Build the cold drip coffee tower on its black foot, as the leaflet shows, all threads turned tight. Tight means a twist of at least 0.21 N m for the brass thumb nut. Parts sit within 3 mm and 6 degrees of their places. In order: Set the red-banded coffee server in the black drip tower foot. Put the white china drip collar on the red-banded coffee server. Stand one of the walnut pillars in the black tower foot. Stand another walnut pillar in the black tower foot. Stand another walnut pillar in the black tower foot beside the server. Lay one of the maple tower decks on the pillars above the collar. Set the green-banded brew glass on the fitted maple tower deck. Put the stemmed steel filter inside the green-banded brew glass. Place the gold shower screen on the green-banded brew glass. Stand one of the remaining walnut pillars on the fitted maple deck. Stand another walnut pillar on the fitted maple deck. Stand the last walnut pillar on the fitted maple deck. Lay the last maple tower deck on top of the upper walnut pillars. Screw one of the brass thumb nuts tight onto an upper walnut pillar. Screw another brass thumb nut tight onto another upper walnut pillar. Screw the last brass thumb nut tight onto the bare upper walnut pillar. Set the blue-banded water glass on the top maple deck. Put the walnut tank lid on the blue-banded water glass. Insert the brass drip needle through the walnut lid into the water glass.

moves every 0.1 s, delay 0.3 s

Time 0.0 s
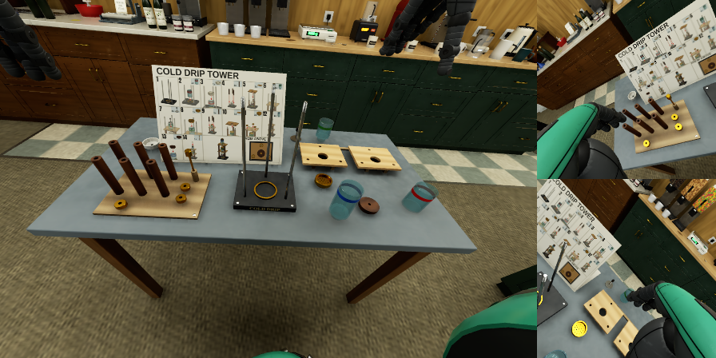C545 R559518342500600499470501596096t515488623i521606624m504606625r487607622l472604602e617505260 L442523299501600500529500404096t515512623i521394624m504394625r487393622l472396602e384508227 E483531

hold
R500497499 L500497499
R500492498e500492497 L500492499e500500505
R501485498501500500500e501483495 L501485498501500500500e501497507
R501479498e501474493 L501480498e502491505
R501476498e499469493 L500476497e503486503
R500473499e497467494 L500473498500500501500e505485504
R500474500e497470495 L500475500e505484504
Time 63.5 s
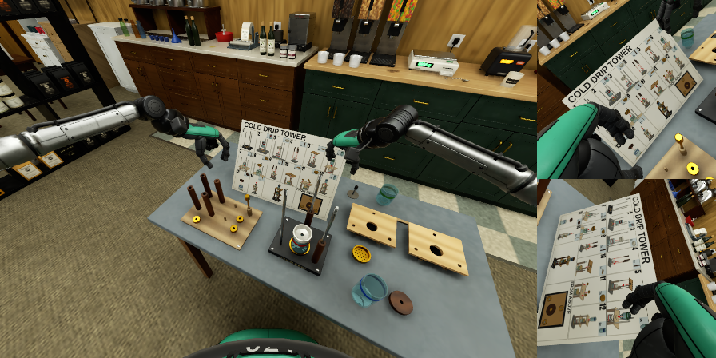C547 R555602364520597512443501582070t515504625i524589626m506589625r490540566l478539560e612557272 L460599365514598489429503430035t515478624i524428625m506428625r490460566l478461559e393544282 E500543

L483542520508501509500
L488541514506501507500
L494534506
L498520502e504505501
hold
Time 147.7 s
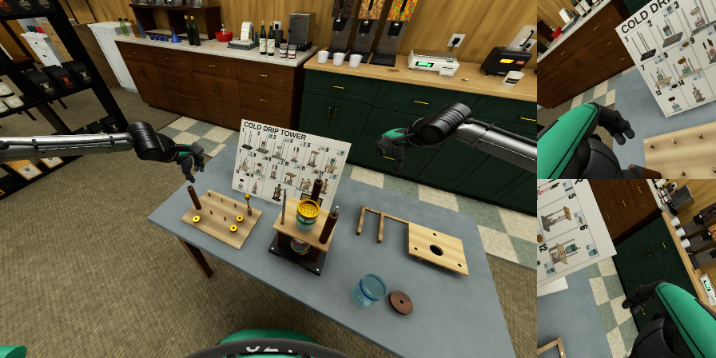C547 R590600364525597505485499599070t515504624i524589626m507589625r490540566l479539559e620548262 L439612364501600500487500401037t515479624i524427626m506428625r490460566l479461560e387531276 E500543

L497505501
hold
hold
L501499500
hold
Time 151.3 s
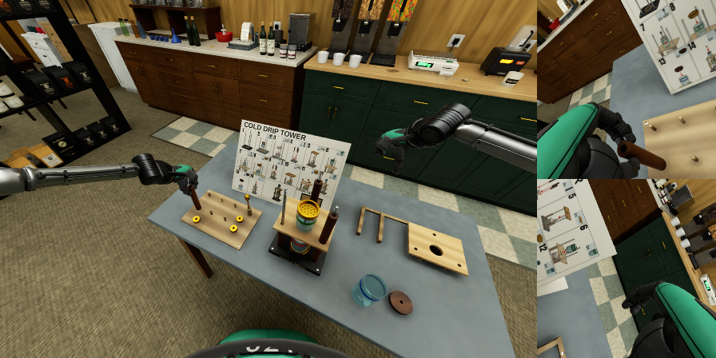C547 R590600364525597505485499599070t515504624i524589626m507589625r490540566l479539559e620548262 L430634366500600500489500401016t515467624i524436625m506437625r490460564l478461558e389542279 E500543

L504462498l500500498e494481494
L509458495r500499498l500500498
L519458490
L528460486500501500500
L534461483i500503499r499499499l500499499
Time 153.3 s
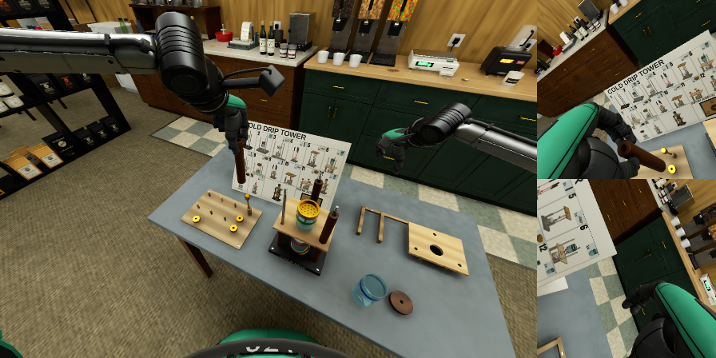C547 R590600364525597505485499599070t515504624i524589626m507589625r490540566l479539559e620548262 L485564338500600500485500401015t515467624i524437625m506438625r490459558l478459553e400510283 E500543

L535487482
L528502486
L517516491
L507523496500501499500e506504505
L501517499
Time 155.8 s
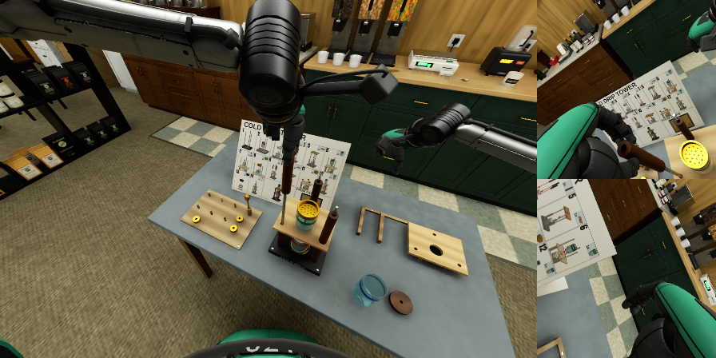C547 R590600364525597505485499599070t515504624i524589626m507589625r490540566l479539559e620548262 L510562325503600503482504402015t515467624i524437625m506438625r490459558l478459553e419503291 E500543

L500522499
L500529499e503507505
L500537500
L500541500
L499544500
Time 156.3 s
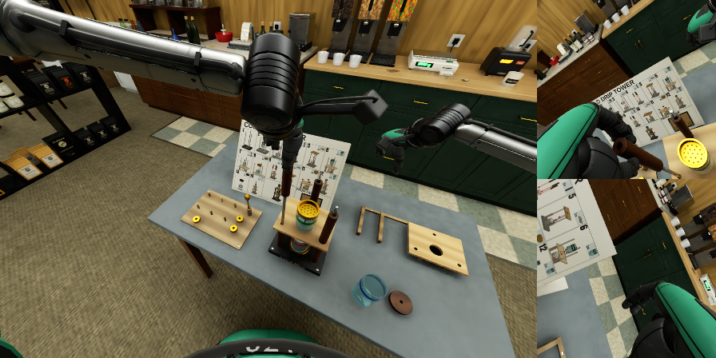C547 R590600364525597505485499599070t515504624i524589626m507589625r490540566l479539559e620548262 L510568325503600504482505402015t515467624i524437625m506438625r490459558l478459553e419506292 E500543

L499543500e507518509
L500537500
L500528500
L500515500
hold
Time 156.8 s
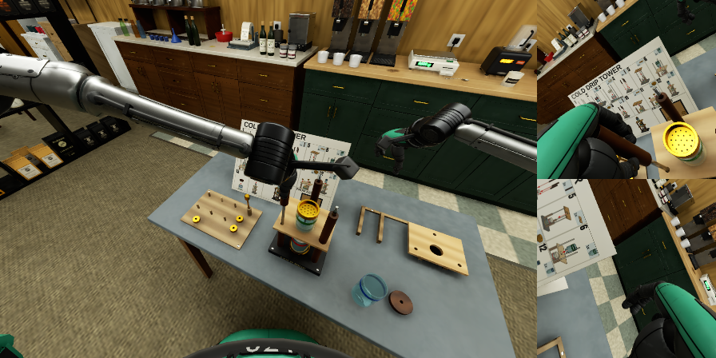C547 R590600364525597505485499599070t515504624i524589626m507589625r490540566l479539559e620548262 L510590325503600504482504402015t515467624i524437625m506438625r490459558l478459553e423514297 E500543

hold
hold
L500508500
L500518500
L500524500e506512505
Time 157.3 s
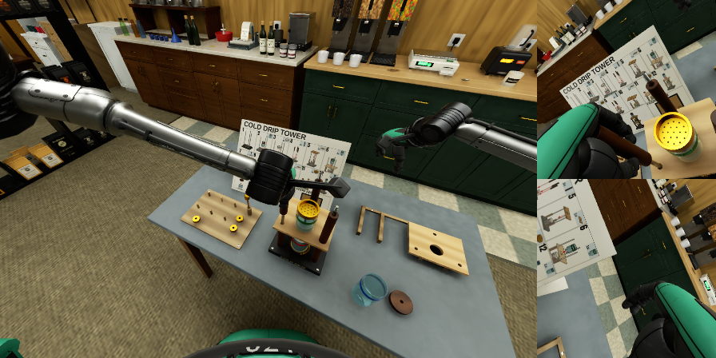C547 R590600364525597505485499599070t515504624i524589626m507589625r490540566l479539559e620548262 L510598325503600504482505402015t515467624i524437625m506438625r490459558l478459553e424518299 E500543

L500524500e506510505
L500522500
L500521499
L497516499
L496515498
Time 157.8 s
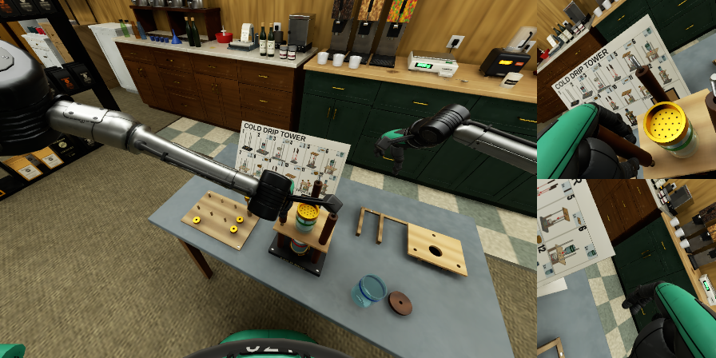C547 R590600364525597505485499599070t515504624i524589626m507589625r490540566l479539559e620547262 L511609326503600504482505402015t514468624i524438625m506438625r490459558l478459553e426523301 E500543

Lt501494499
hold
Lt500495499
L496513498t500498500m500501500
L496511498t500501500i500499500m500499500
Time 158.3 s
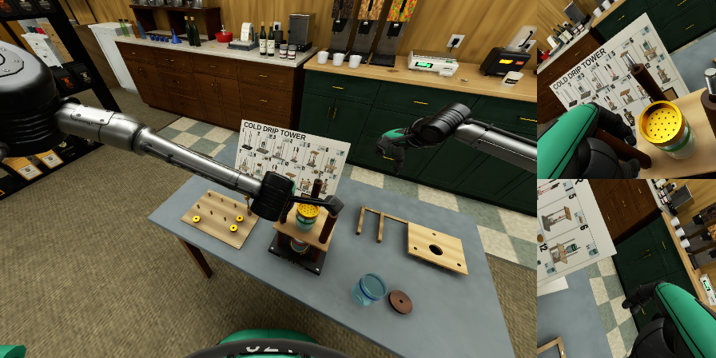C547 R590600364525597505485499599070t515504624i524589626m507589625r490540566l479539559e620548262 L511609326502600505481505402016t515469624i523439624m506438625r490459558l478459553e427524302 E500543

L497508498i500498500m500498500
L497504498t500502500i500497500m500498500
L497499498t500503500i500497500m500497500
L497495498t500506500i500494501m500494500r500500501l500500501
Lt500507500i500493501m500493500r500500502l500501503
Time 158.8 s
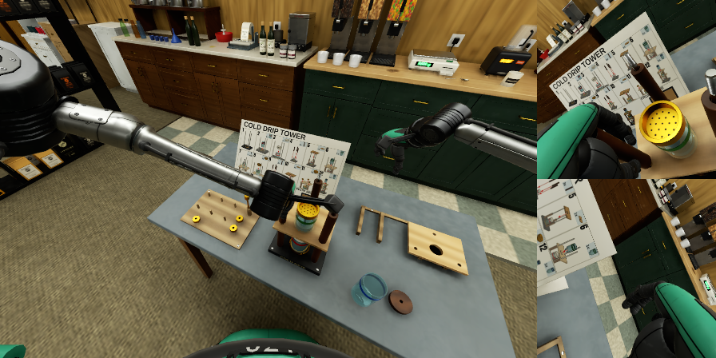C547 R590600364525597505485499599070t515504624i524589626m507589625r490540566l479539559e620548262 L511609326502600504482504402018t515470624i523438624m506436625r490459558l478459553e427524301 E500543

L498497499i500493501l500501504
Lm500497500r500500502l500500503
Lr500500502l501500502
R501501499t500497500i500503500m499503500 L500497500r500500502l501500502
R508508493500499501500t500491500i500509500m499509500 L499486499r500500502e497489497
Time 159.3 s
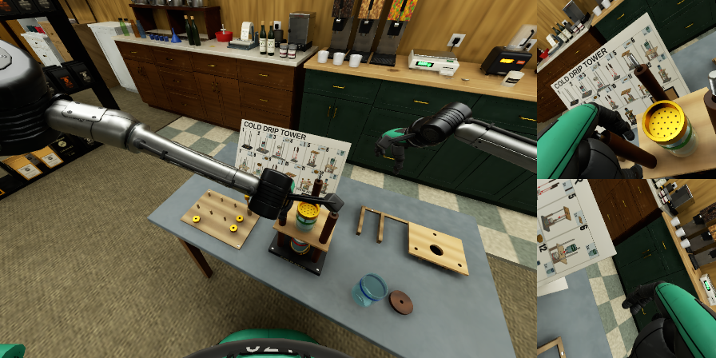C547 R590600364525597505485499599070t515504624i524589626m507589625r490540566l479539559e620548262 L510607325502600504482504402034t515478624i523429625m506429625r490459560l478460556e426524301 E500543

R518517486500497502500t500487499i500512500m500513500 L499472499r500500502e494483495
R527525480500496502500i500508500 L500459500r500500502l500501501e491478492
R532529477499496503500i500505500 L500451500r500500502e490473489
R534535475498496504500t500498500m500502500 L496453504
R535530476499496504500 L491454512r500501501
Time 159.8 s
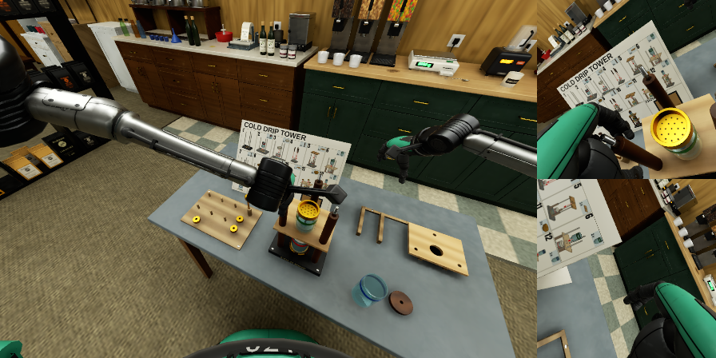C547 R595606361523597505482499598091t515494624i524600626m506600625r490540566l479539559e622548258 L510600325503600504482504402035t515478624i523428625m506428625r490459564l478460559e425521299 E500543

R534531476499495503500 L482467522r500501501l501500500
R533532476499495503500 L475481531
R533532476499496503500 L471493538e478503491
R534533476499496503500 L469500541e481505492
R533535477499496503500 L468502542e484508494
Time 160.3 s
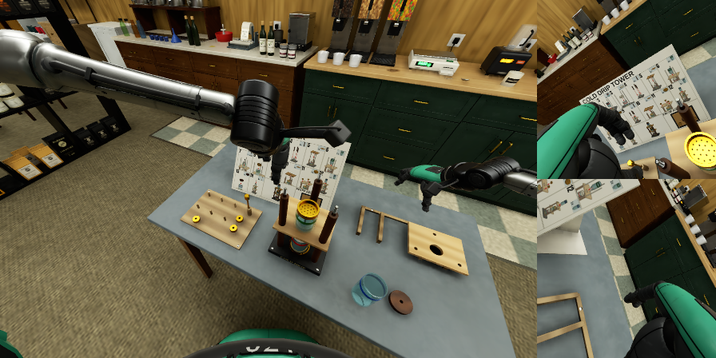C547 R613622347516599504474500597096t515490624i524601626m506603625r490540566l479539559e626544245 L505577332503600504482505402035t515478624i523428625m506428625r490460566l478461559e416510293 E500543

R528537479499496503500 L468504541e485510495
R519533487499497502500 L469506540e489510497
R510529493 L471510537e494511500
R503517497 L478515527
L487518516
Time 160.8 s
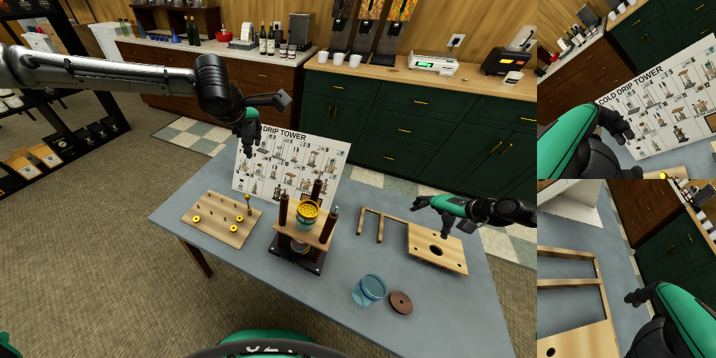C547 R629642335510599503468500595096t515490624i524601626m506603625r490540566l479539559e626546242 L488577354503600504482504402035t515478624i523428625m506428625r490460566l479461559e406513289 E500543

L495512506
L499504501
hold
hold
R500500500
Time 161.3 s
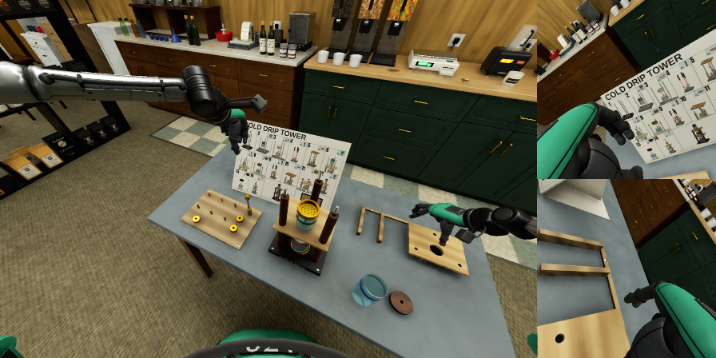C547 R631648334510599503467500594096t515490624i524601626m506603625r490540566l479539559e626549244 L480584365503600504482505402035t515478624i523428625m506428625r490460566l479461559e405518290 E500543

hold
R500505500
R500513501501499501500
R499519501
R500521500
R500516499
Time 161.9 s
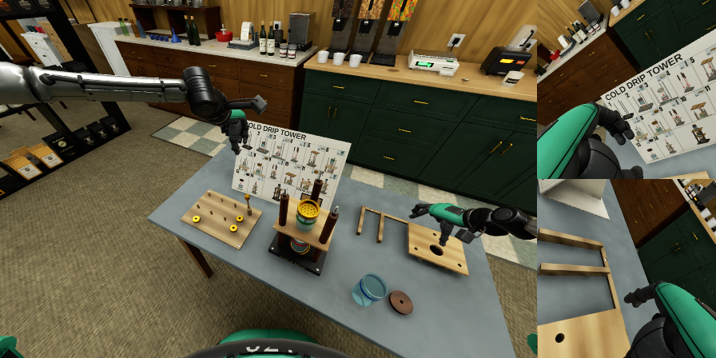C547 R631648334510599503467500594096t515490624i524601626m506603625r490540566l479539559e625550244 L480584365503600504482505402035t515478624i523428625m506428625r490460566l479461559e405519290 E500543

hold
hold
R500499500
hold
Rt500507501i500498500m500495500
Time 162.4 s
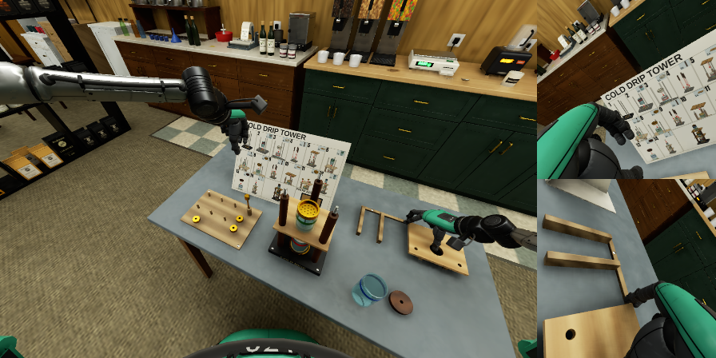C547 R631657334509600504466499594096t515490624i524601626m506603625r490540566l479539559e623556247 L480584365503600504482505402035t515478624i523428625m506428625r490460566l479461559e404519290 E500543

R500501500t500512501i500492500m500489500
R500502500499501500500t500511500i500492499m500488500
Rt500502500i500503499m500499500
R500501500t500508502i499502501m500500501r500500498l500501498
R500500500t500517502i499497502m500496500r500500497l501500497
Rt500518502i499492502m500493500l501500497
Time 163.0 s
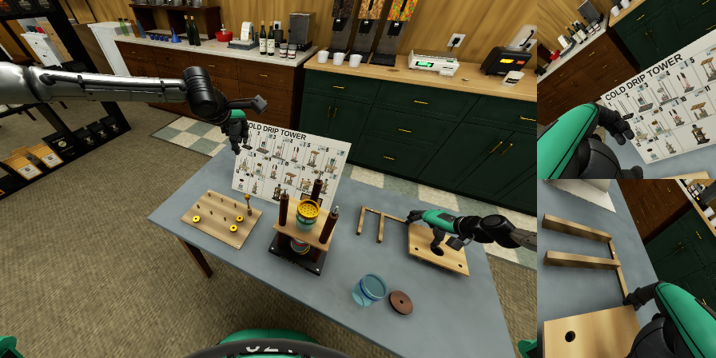C547 R631657334509600503467500594080t515499625i524594626m506595625r490540566l479539559e623556247 L480584365503600504482505402035t515478624i523428625m506428625r490460566l479461559e405519290 E500543

Rt501516500i499491501m500491499r500500497l501500498
Rr500500497l500500498
R499492500l500500498
R499478500t500516500m501491500r500500497l500500498
R497464500l500501498
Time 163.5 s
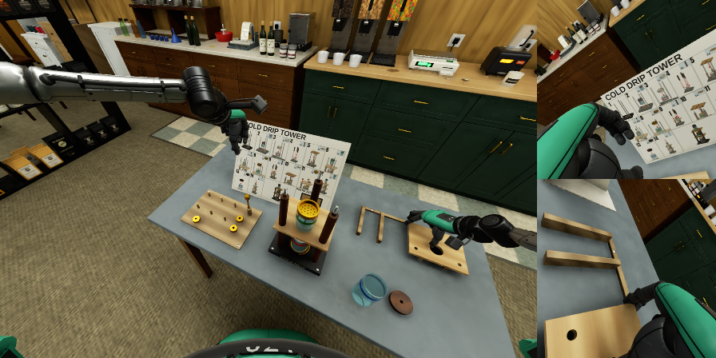C547 R631657334509600503467500594078t515504626i524597627m506595626r490540563l479539556e623556247 L480584365503600504482505402035t515478624i523428625m506428625r490460566l479461559e405519290 E500543

R491453500r500501497l500501498
R484449500
R478450500
R472454501r499501499l500501499
R467458502
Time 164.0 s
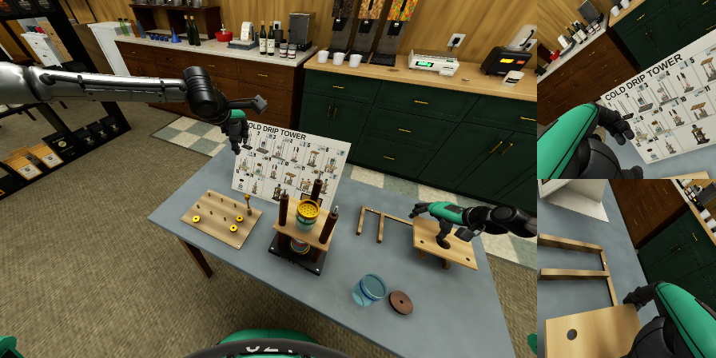C547 R629644335509600503467500594077t516504626i524596627m505595625r491540559l479540553e626547243 L480584365503600504482505402035t515478624i523428625m506428625r490460566l479461559e404519290 E500543

R462461502
R459464502t499515500i498492501r500501499l500501499
R457467502
R455469502
R454470502
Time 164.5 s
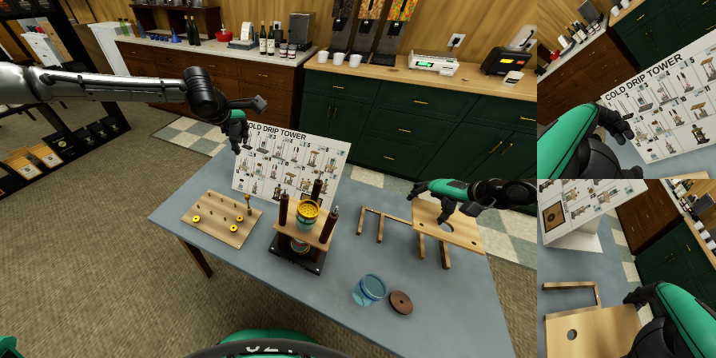C547 R613619335509600503467500594077t516504626i524596627m505595625r490542557l478541552e628537235 L480584365503600504482505402035t515478624i523428625m506428625r490460566l479461559e404519290 E500543

R454470502
R455470502
R454471502
R455470502
R455470502e496507526
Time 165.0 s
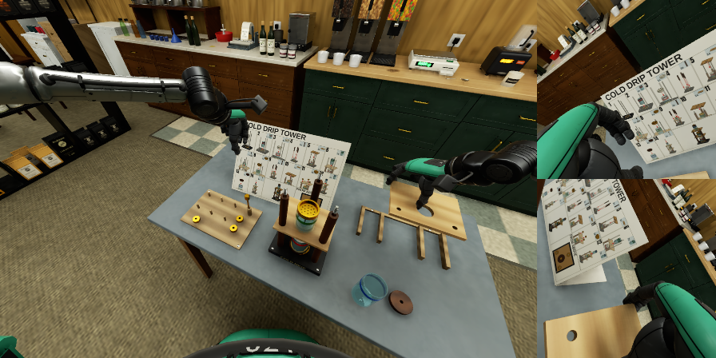C547 R589602336509600503467500594077t515503626i524596627m505594625r490542556l478542551e628537236 L480584365503600504482505402035t515478624i523428625m506428625r490460566l479461559e405519290 E500543

R454471502e493507531
R454470503e489507537
R454471502e486507539
R454471502e483504541
R454472502
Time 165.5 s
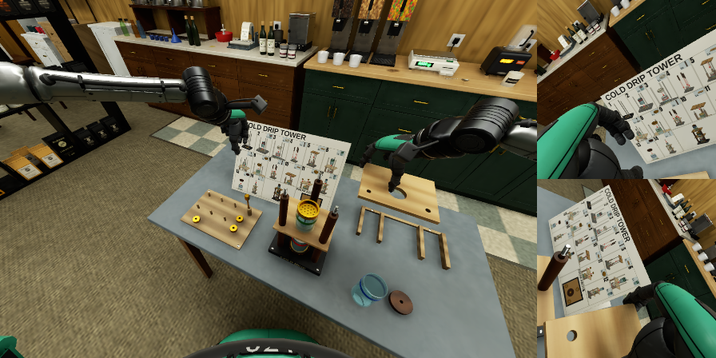C547 R565586337509599503467500594077t515503626i524596627m505594625r490542556l478542551e625541249 L480584365503600504482505402035t515478624i523428625m506428625r490460566l479461559e405519290 E500543

R453474502
R452479502
R451489502
R457505502m502492500r500501500
R467523501
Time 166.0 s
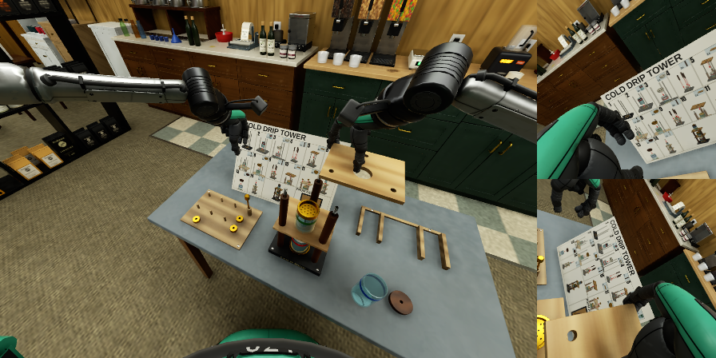C547 R540571338510599503467500594077t515503626i524596627m505594625r490542556l478542551e615544271 L480584365503600504482505402035t515478624i523428625m506428625r490460566l479461559e405519290 E500543

R480534500e489512508
R492535500e497511500
R498525500
R500511499
hold
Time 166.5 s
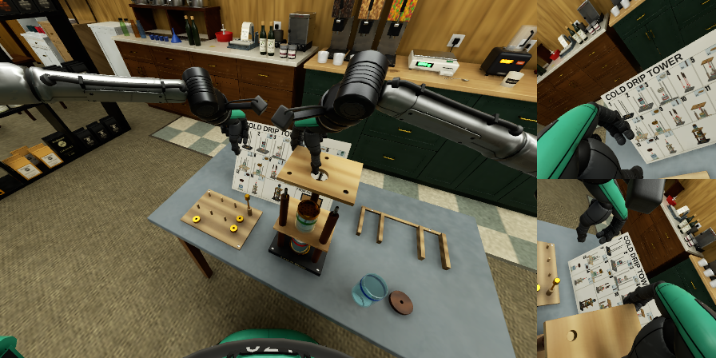C547 R520577338510599503467501594077t515503626i524596627m506595626r490543556l478542551e603547285 L480584365503600504482505402035t515478624i523428625m506428625r490460566l479461559e405519290 E500543

hold
hold
R500500500500500499500
R501502500
R501503499499501499500
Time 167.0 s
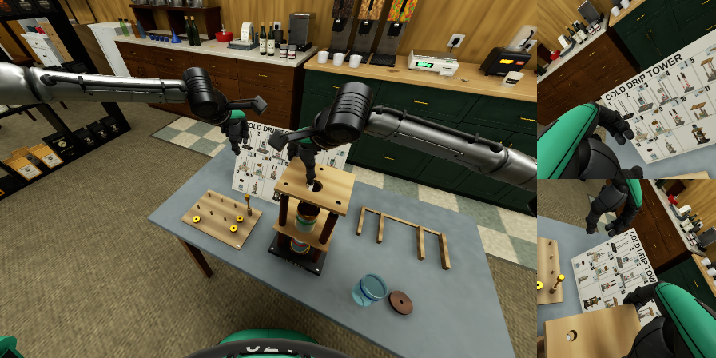C547 R519584339509599503466500594077t515503626i524596627m506595626r490543556l478542551e603550284 L480584365503600504482505402035t515478624i523428625m506428625r490460566l479461559e405519290 E500543

R501504499
R500504499500500499500
R500504500
R500504500
R500504500i497493501m502492500
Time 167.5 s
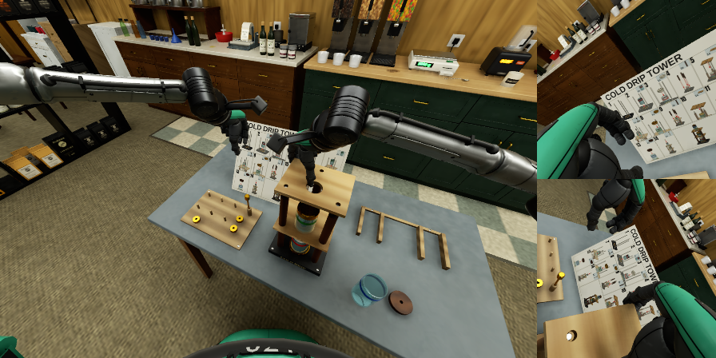C547 R519586338511599503467501594077t515503626i524596627m506595626r490543556l478542551e602550285 L480584365503600504482505402035t515478624i523428625m506428625r490460566l479461559e405519290 E500543

R500504500
R500504500
R500504499
R500504499
R500505500
